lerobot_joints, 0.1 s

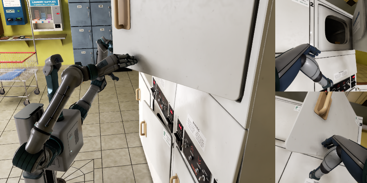R joints 152 56 91 92 93 55 -152, 444 -107 1436, 55 66 -51, 61 10 79, 93, tips 15 -10 122, 21 104 119, 4 105 123, -13 105 119, -28 102 98. L joints 150 72 102 100 -55 -79 80, 399 231 1399, 56 -66 -50, -77 -20 -61, 93, tips 15 10 122, 21 -103 119, 4 -105 123, -13 -106 119, -28 -102 98. Torso joints 666. Camera 691 -1143 1792, -17 90 -40, 98 18 -1
{"right_j1.pos": 152.3, "right_j2.pos": 55.7, "right_j3.pos": 91.4, "right_j4.pos": 92.0, "right_j5.pos": 92.6, "right_j6.pos": 54.9, "right_j7.pos": -152.4, "right_grip.pos": 100, "right_thumb_x.pos": 14.9, "right_thumb_y.pos": -9.8, "right_thumb_z.pos": 122.0, "right_index_x.pos": 20.9, "right_index_y.pos": 103.7, "right_index_z.pos": 118.9, "right_middle_x.pos": 3.9, "right_middle_y.pos": 104.9, "right_middle_z.pos": 122.9, "right_ring_x.pos": -12.5, "right_ring_y.pos": 105.4, "right_ring_z.pos": 119.5, "right_little_x.pos": -28.4, "right_little_y.pos": 101.5, "right_little_z.pos": 98.4, "left_j1.pos": 150.1, "left_j2.pos": 72.4, "left_j3.pos": 101.7, "left_j4.pos": 99.7, "left_j5.pos": -55.3, "left_j6.pos": -79.0, "left_j7.pos": 80.2, "left_grip.pos": 100, "left_thumb_x.pos": 15.0, "left_thumb_y.pos": 9.8, "left_thumb_z.pos": 122.0, "left_index_x.pos": 21.3, "left_index_y.pos": -103.4, "left_index_z.pos": 119.1, "left_middle_x.pos": 4.0, "left_middle_y.pos": -104.9, "left_middle_z.pos": 122.9, "left_ring_x.pos": -12.6, "left_ring_y.pos": -105.6, "left_ring_z.pos": 119.4, "left_little_x.pos": -28.3, "left_little_y.pos": -101.5, "left_little_z.pos": 98.4, "t1.pos": 666.3}

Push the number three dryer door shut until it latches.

{"right_j1.pos": 153.1, "right_j2.pos": 48.3, "right_j3.pos": 87.0, "right_j4.pos": 91.5, "right_j5.pos": 81.7, "right_j6.pos": 50.0, "right_j7.pos": -143.1, "right_grip.pos": 100, "right_thumb_x.pos": 14.8, "right_thumb_y.pos": -9.7, "right_thumb_z.pos": 122.0, "right_index_x.pos": 21.3, "right_index_y.pos": 103.4, "right_index_z.pos": 119.1, "right_middle_x.pos": 3.9, "right_middle_y.pos": 105.1, "right_middle_z.pos": 122.9, "right_ring_x.pos": -12.6, "right_ring_y.pos": 105.3, "right_ring_z.pos": 119.5, "right_little_x.pos": -28.4, "right_little_y.pos": 101.5, "right_little_z.pos": 98.4, "left_j1.pos": 150.1, "left_j2.pos": 72.4, "left_j3.pos": 101.7, "left_j4.pos": 99.7, "left_j5.pos": -55.2, "left_j6.pos": -79.0, "left_j7.pos": 80.2, "left_grip.pos": 100, "left_thumb_x.pos": 15.0, "left_thumb_y.pos": 9.8, "left_thumb_z.pos": 122.0, "left_index_x.pos": 21.3, "left_index_y.pos": -103.4, "left_index_z.pos": 119.1, "left_middle_x.pos": 4.0, "left_middle_y.pos": -104.9, "left_middle_z.pos": 122.9, "left_ring_x.pos": -12.6, "left_ring_y.pos": -105.6, "left_ring_z.pos": 119.4, "left_little_x.pos": -28.3, "left_little_y.pos": -101.5, "left_little_z.pos": 98.4, "t1.pos": 666.3}
